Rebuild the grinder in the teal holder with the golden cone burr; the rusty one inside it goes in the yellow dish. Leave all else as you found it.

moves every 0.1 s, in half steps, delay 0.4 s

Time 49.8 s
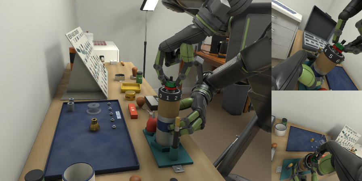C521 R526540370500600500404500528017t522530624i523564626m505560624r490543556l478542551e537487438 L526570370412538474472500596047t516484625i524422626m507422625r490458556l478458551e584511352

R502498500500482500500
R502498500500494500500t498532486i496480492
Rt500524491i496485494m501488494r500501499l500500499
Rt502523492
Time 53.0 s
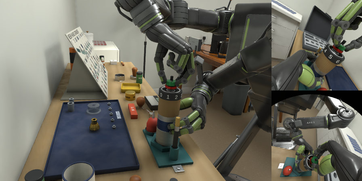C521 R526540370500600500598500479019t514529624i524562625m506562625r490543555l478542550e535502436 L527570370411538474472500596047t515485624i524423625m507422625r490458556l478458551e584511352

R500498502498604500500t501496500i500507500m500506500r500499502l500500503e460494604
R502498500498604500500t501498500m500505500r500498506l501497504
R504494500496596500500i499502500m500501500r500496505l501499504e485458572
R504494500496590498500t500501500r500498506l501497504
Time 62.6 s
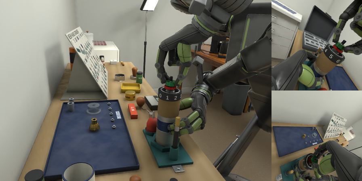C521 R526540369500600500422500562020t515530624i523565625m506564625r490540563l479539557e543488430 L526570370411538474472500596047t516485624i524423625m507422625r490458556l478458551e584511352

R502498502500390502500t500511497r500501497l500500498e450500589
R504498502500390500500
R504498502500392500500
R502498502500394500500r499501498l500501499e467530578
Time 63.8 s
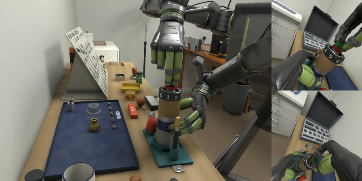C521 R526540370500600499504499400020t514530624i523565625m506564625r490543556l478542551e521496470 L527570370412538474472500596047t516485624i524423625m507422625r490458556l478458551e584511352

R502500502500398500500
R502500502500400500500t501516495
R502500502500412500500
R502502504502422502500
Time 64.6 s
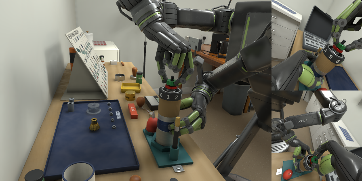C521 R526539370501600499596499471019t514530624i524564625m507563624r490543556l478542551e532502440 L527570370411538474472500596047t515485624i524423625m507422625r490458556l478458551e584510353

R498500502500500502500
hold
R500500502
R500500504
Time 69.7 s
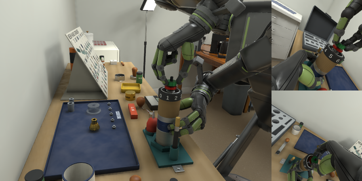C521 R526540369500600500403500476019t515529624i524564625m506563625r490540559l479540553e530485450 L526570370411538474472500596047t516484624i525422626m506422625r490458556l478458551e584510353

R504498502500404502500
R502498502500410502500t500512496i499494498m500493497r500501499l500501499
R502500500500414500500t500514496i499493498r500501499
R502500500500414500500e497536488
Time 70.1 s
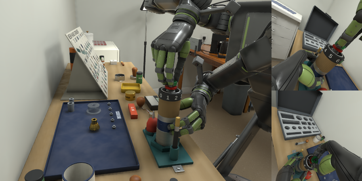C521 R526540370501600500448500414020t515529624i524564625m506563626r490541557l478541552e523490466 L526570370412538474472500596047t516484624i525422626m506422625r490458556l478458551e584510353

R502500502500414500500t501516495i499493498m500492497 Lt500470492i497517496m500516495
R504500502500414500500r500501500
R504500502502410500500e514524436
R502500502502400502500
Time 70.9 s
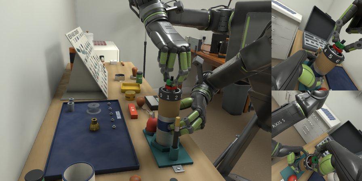C521 R526539370500600500570500429019t515530624i524563625m506563625r490543556l478542551e524503456 L526570370412538474472500596047t515484624i524422625m507422625r490458556l478458551e583510353

R502498502500474502500
R500500504500494502500
R500500504
hold
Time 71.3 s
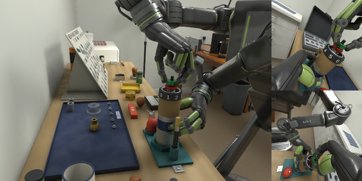C521 R526539370501600499598499479019t515529624i524563625m506563625r490543556l478542551e534501436 L527570370411538474472500596047t516485624i524423625m507422625r490458556l478458551e583510353

Rt501515496
R502500502500506502500t500507498i499497499m500496499
R502500502500516502500t500499500i500501500m500501500
R500500504500538500500t500498500i500503500m500503500
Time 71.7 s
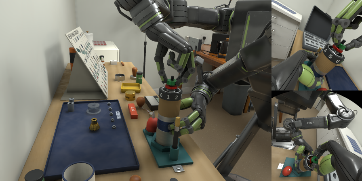C521 R526539370501600499598499482019t515529624i524563625m506563625r490543556l478542551e535501435 L527570370411538474472500596047t516485624i524423625m507422625r490458556l478458551e583510353

R500500504500566500500t501497500i500505500m500505500
R500498504498586500500t501497500e445512600
R502496502498598500500
R502496500498604500500t500499500i500502500m500502500r500500503l500500502
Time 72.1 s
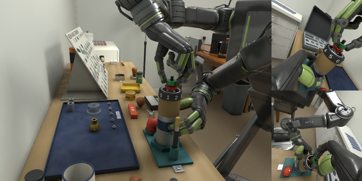C521 R526540370500600500593500462024t514526624i524565625m506565625r490543556l478542551e531502441 L526570370411538474472500596047t516485624i524423625m507422625r490458556l478458551e583510353

R504498500498600500500m500502500r500497506l501498505e481470572
R504494500498592500500r500499504l501496504
R504496500498588500500r500498504l501498504
R502494498496584500500r500498503l500500503e504448518
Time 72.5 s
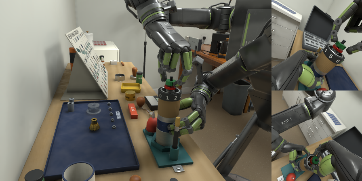C521 R526540370500600501552501415030t515524624i524569625m506569625r490543557l478542551e522504461 L526570370411538474472500596047t516484624i524422625m507422625r490458556l478458551e583510353

R502498500498584498500r500499503l500501503
R502498500498588498500r500500502l500500502e506488479 Lt499469492m499516496
R502498498498594498500r500500502
R502498498498600498500r500500502
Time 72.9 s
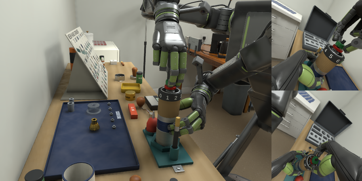C521 R526540370499600500490500401031t515524624i524570625m506570625r490540563l479539557e521493469 L526570370412538474472500596047t516484624i524422625m507422625r490458556l478458551e583510353

R502496498500606500500
R502498500500608500500
R502496500500608500500e547478407
R502498502502608498500
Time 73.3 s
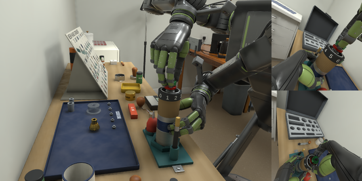C521 R526540370501600499429500429031t515524624i524570625m506570625r490540566l478539559e524489462 L526570370411538474472500596047t516484624i524422625m507422625r490458556l478458551e583510353

R502498502502608498500e555502408
R502500502500608498500
R502498502500602500500
R504500504502568500500
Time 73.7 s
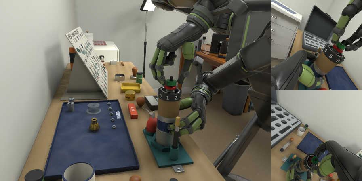C521 R526539369500600499400500501031t515524624i524570625m506570625r490540566l478539559e532485444 L526570370411538474472500596047t515484624i524422625m507422625r490458556l478458551e583510353

hold
R502498504500504500500
hold
R500498502t500504501i500497501m500495500
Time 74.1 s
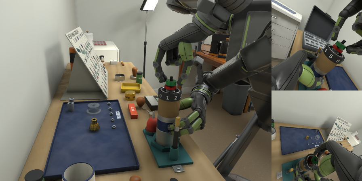C521 R526539369500600500424500565031t515524624i524570625m506570625r490540566l478539559e543489429 L526570370411538474472500596047t515484624i524423625m507422625r490458556l478458551e583510353

hold
Rt500505500i500495500m500495500
Ri500498499m500499499
Rt501507498i499496499m500496499r500501499
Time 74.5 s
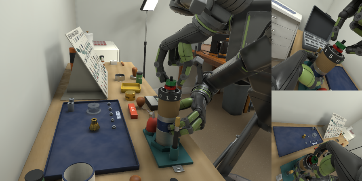C521 R526539369500600500425500566029t515525624i524569625m506569625r490540566l478539559e543490429 L526570370411538474472500596047t515484624i524422625m507422625r490458556l478458551e583510353

Rt501512497i499494499m500494498r500500497l501500497
R502498502500494500500t501514496i499492498m500493497
R500496502500458500500m500493497r500500497e479484528
R500496502500418500500t501515496i499492498m500492498r500500497l500500498
R502496502500396500500m500492498r500500497l500500498
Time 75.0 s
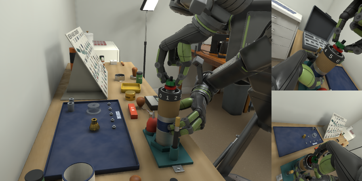C521 R526540369500600500424500566020t515530624i524565625m506565625r490540564l479539557e543490429 L526570370411538474472500596047t515484624i524422625m507422625r490458556l478458551e583510353

R502496502500392500500t501516495i499492498r500500497l500501498e448482585
R502498502500390500500m499492497r500500497l501501498
R504498500500390500500l500501498
R504498500500392500500r500501498l500501498e458516588 Lt498470492
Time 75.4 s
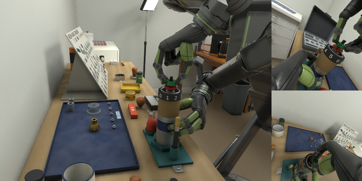C521 R526540369500600500401500511019t515530624i524564625m507564626r490540561l479539555e535486439 L526570370411538474472500596047t516484624i524422625m507422625r490458556l478458551e583510353

R504498502500392500500
R502498502500398500500e475524569
R502498502500406500500r499501499l500501499e484522546
R504498500500412500500
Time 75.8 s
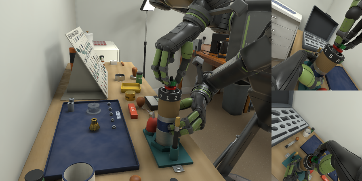C521 R526540370500600500418500443019t515530624i524564625m506564625r491540558l479541552e525486458 L526570370411538474472500596047t515484624i524422625m507422625r490458556l478458551e583510353

R504498500500414500500
R502500502500416500500r500501499
R502500502500416500500e500532478
R504500502500414500500
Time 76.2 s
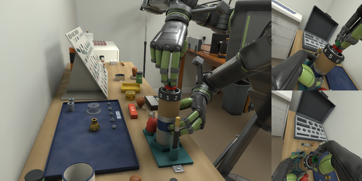C521 R526539370500600500475500403019t515530624i524564625m506564625r490541557l478542551e521492469 L526570370411538474472500596047t515484624i523422625m507422625r490458556l478458551e583510353

R504500502500410502500
R504500502502402502500
R504500500502398500500
R504500500500406500500e546494397
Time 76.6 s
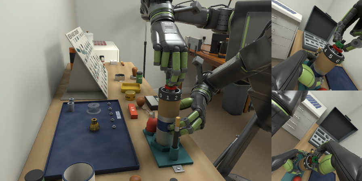C521 R526539370500600500536499407019t515530624i524564625m506564625r490542556l478542551e521499466 L526570370411538474472500596047t515484624i523422625m507422625r490458556l478458551e584510353

R502500502500418502500
R502500504502434502500
R504500504502464502500
hold
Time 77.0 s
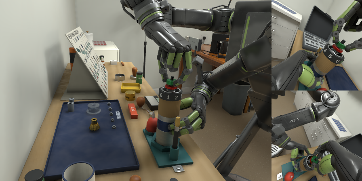C521 R526539370501600499588499453019t515530624i524564625m506563625r490542556l478542551e528502447 L526570370411538474472500596047t515484624i523422625m507422625r490458556l478458551e583510353

R500500504
hold
R500500502500504502500t500510497i499495498m500496498e496492502
R502500502500512502500t500502500i500499500m500499500
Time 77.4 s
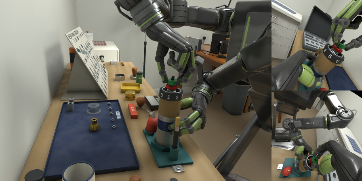C521 R526539370501600499598499481019t515530624i524564625m506563625r490542556l478542551e535501436 L527570370411538474472500596047t515484624i523423625m507422625r490458556l478458551e583510353

R500500502500528502500t500499500i500502500m500502500
R502500502500556500500t500497500i500504500m500504500
R502500502500580500500t501496500i500506500m500506500r500499501l500499501
R502498504498594500500t501496499r500497503l500500503e452500605
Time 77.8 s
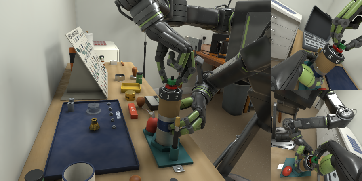C521 R526539370500600499597500477020t515529624i524564625m506563625r490542556l478542551e534500437 L526570370411538474472500596047t515485624i523423625m507422625r490458556l478458551e583510353

R502496502498600500500t501498500r500499506l500499504
R502494500496598500500m501501500r500500505l501497504e480464578
R502496500496594500500r500499503l501498504
R502496500498588500500r500500502l501499504e502438540
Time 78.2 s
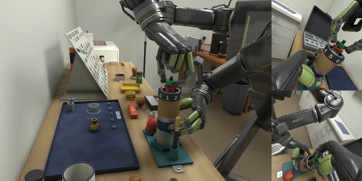C521 R526540370500600501573501431030t515524624i524569625m506569625r490541558l478541552e524501455 L526570370411538474472500596047t515484624i523423625m507422625r490458556l478458551e583510353

R504494500498582498500r500501503l500500503
R502496500498580498500r500501503
R502498500500580500500r500500502
R504498498500582500500e515472470
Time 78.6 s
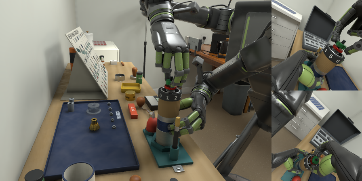C521 R526539370500600500512500401032t515523625i524570625m507570625r490540563l479539558e522491469 L526570370411538474472500596047t515484624i523422625m506422625r490458556l478458551e584510353

R502498498498588500500e514490456
R500498498498596498500
R502494498498602500500
R502496500498604500500e542480416
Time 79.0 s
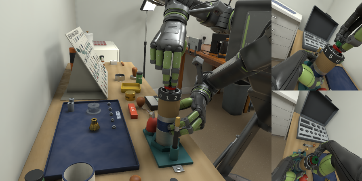C521 R526539370500600500454500411032t515523625i524570625m507570625r490540566l479539559e525480467 L526570370411538474472500596047t515484624i523423625m506422625r490458556l478458551e583510353

R502498500500578500500
R502498500500536500500
R502498502
hold
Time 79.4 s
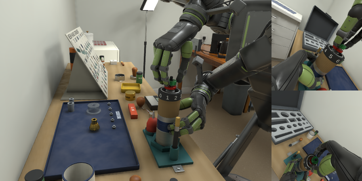C521 R526539369500600499404500472032t515523625i524570625m507570625r490540566l479539559e531477453 L526570370411538474472500596047t515484624i523423625m506422625r490458556l478458551e583510353

Rt500502500i500499500m500499500
Rt500506500i500495500m500495500
hold
Rt500505500i500495500m500495500
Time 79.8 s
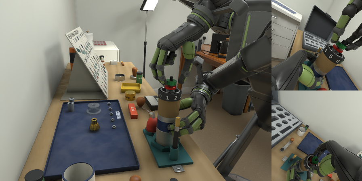C521 R526539369500600499402500480032t515523625i524570625m507570625r490540566l479539559e533477449 L526570370411538474472500596047t515484624i523422625m506422625r490458556l478458551e583510353

Rt500502500i499500500m500499500
Rt500506498i499498499m500497498r500500499l500500499
Rt501511497i499496499m499495498r500500497l501500497
R502498502500476500500t501511497i500495499m499494498
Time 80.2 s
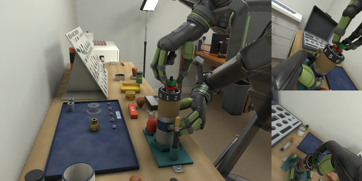C521 R526539369500600499402500480023t515528625i523565625m507566626r490540566l479539559e533477449 L526570370411538474472500596047t515484624i523423625m506422625r490458556l478458551e583510353

R502496502502436500500t501511497i500494499m500493498r500500497l501501497
R500496504502410500500r500500497e465514572
R500496504500404500500t500511497r500500497l500500498
R502496502500406500500r500500497l500500498
R502498502500408500500t500513496i499494498m500493497l500500498e475536549
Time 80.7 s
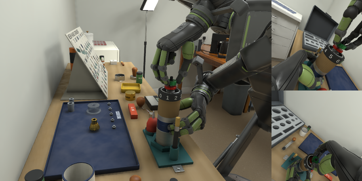C521 R526539369500600500413501451020t516530624i524564625m506565625r490540562l479540556e530478454 L526570370411538474472500596047t515484624i523423625m506422625r490458556l478458551e583510353

R502498502500412500500t500515495m499492497r500501497l500501498
R502496502500416500500t500516495i499493498l500501498
R502498502500422500500
R502498502498450502500r499501499l500501499e492544497
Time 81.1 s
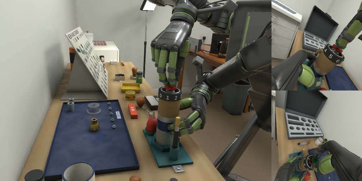C521 R526539370501600500464500407019t516530624i524563625m507565625r490540559l479540553e524483467 L526570370411538474472500596047t515484624i523422625m506422625r490458556l478458551e584510353

hold
Rt501513496i499495498r500501499
Rt501510497i499496499m501494498r500502499
hold
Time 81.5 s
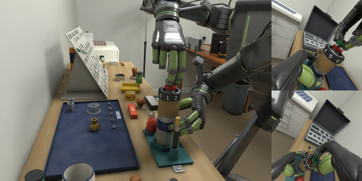C521 R526539370500600499508499400019t515530624i524563625m506565625r490541557l478541551e521493469 L526570370411538474472500596047t515484624i523422625m506422625r490458556l478458551e583510353

R502492500
R502482500
R502464502
R498450504500502500500
